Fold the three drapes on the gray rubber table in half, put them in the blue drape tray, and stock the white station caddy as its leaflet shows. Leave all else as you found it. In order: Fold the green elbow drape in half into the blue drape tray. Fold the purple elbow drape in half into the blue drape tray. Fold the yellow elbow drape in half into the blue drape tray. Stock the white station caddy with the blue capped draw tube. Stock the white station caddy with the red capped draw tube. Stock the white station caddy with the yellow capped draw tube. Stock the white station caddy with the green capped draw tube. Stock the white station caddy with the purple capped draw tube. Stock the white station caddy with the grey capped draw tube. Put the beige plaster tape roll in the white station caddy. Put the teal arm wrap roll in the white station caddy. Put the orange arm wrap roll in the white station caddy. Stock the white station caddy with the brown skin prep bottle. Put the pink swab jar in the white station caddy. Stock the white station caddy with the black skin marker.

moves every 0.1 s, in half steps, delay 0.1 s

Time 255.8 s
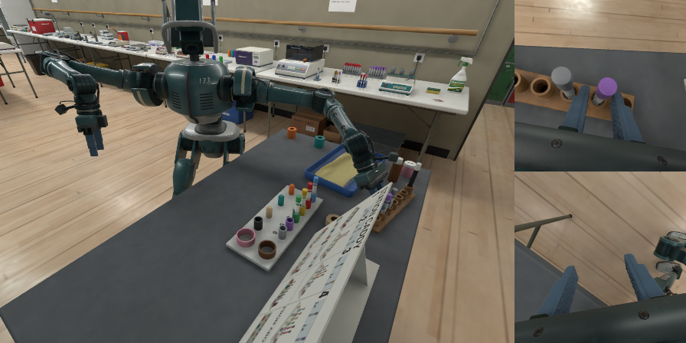C533 R364609443498598482475517595060e312551505 L602636405543577453427500432027e567582506

L504506496
L502504496
hold
L500500500
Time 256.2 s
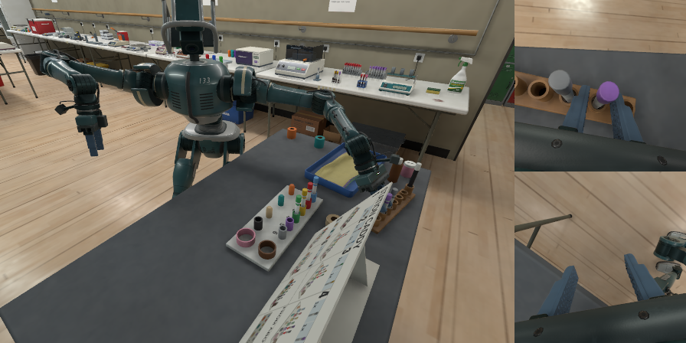C533 R364609443498598482475517595060e312551505 L603637405543577453427500432027e567583504

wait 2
L500502500500500498497
hold
L500500500500500500497
hold
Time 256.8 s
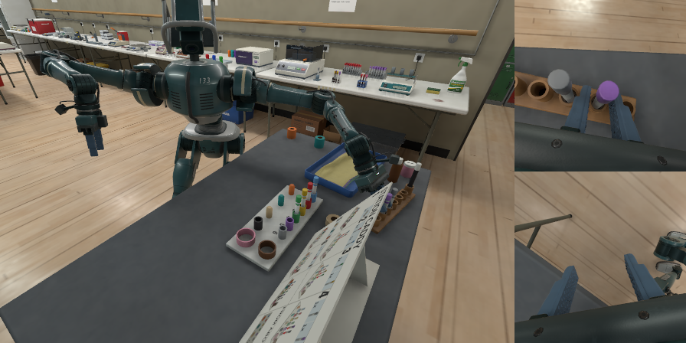C533 R364609443498598482475517595060e312551505 L603637405544576453427500432021e567583504

L500500500500500500497
L500500500
L500500500500500500497
hold
